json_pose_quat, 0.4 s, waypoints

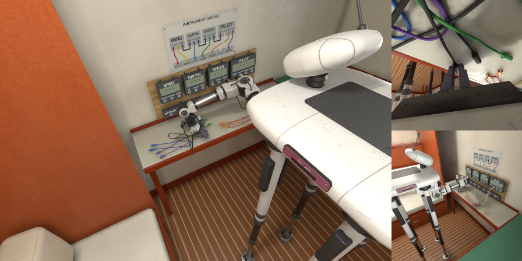R 634 178 821, -27 -42 -86, 84 -54 0, 11. Base. Camera -188 524 1705, 69 -24 -68, -42 -90 -11
{"arm": {"position": [0.634, 0.178, 0.821], "rotation": [0.125, 0.847, 0.464, -0.229], "gripper": 0.011}, "base": [0.000, 0.000, 0.000]}

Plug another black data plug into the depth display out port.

{"arm": {"position": [0.643, 0.201, 0.883], "rotation": [0.081, 0.918, 0.291, -0.259], "gripper": 0.000}}
